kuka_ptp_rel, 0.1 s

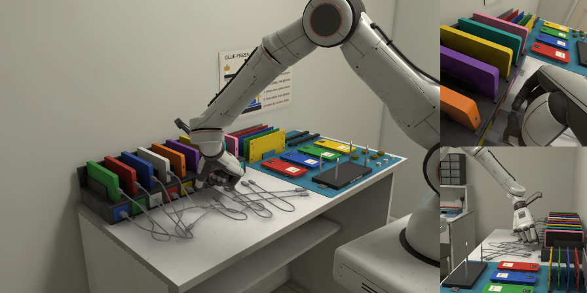R joints -24 40 98 -69 51 139, 714 154 16, 36 18 -92, 22 -97 -11, 0, tips 24 51 154, 26 80 156, 9 63 92, -14 60 82, -30 58 75. Torso joints 518. Base. Camera -288 748 572, 79 -51 -34, -55 -84 -2

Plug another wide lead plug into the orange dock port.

PTP_REL {A1 -0.01, A2 -0.47, A3 0.54, A4 -0.04, A5 -0.03, A6 0.10}
GRIP(24.3)
SET_thumb({thumb_x -0.8, thumb_y -3.6, thumb_z -1.5})
SET_index({index_x -1.3, index_y 3.7, index_z 0.4})
SET_middle({middle_x 0.0, middle_y 0.8, middle_z -1.8})
SET_ring({ring_x -0.8, ring_y 2.0, ring_z 3.6})
